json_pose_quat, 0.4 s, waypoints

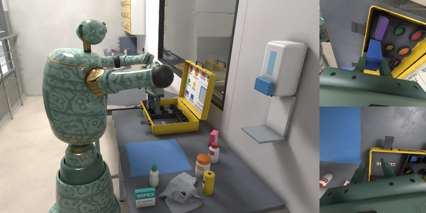R 377 -230 172, 2 -1 -100, -2 100 -1, 45. L 480 33 173, -6 -25 -97, 97 -24 0, 33. Base. Camera -202 -1257 663, 47 80 -38, 87 -50 3
{"right": {"position": [0.377, -0.230, 0.172], "rotation": [0.011, -0.011, 1.000, -0.004], "gripper": 0.045}, "left": {"position": [0.480, 0.033, 0.173], "rotation": [0.081, 0.779, 0.613, -0.102], "gripper": 0.033}, "base": [0.000, 0.000, 0.000]}

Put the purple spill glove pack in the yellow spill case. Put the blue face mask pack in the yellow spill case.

{"right": {"position": [0.360, -0.269, 0.172], "rotation": [0.007, -0.127, 0.992, -0.001]}, "left": {"position": [0.478, -0.014, 0.173], "rotation": [0.080, 0.789, 0.600, -0.103], "gripper": 0.029}}
